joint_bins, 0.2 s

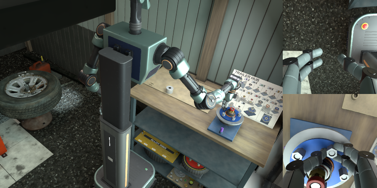R joints 15 38 78 37 -96 -24, 477 -495 975, 0 0 -100, 96 29 0, 8, tips 0 -11 144, 12 15 146, -12 11 145. L joints -32 8 72 0 -41 89, 104 330 659, -2 12 -99, -8 -99 -12, 30, tips 0 24 145, 12 -23 147, -12 -23 147. Torso joints 886. Base. Camera -889 -731 2028, 64 45 -62, 61 -79 6

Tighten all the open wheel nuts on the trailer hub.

128 128 128 128 128 128 21 128 119 131 128 136 131 128 135 131 128 128 128 128 128 128 60 128 128 128 128 128 128 128 128 128 128 128 128 128
